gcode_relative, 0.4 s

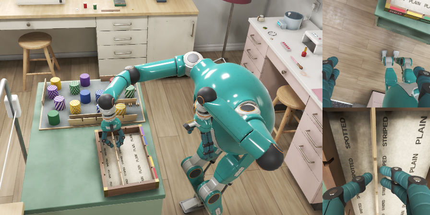R 582 -56 50, -8 17 -98, -98 17 11, 12, tips 0 -15 145, 12 14 146, -12 14 146. L 330 251 247, -1 -1 -100, 0 -100 1, 126, tips 0 75 145, 12 -74 147, -12 -74 147. Base. Camera 953 1077 1242, -37 -69 -63, -90 43 6

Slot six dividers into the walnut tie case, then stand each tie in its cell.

T1 G91 G1 X-0.6 Y-11.9 Z58.2 A-0.3 B0.9 C5.3 S14.1
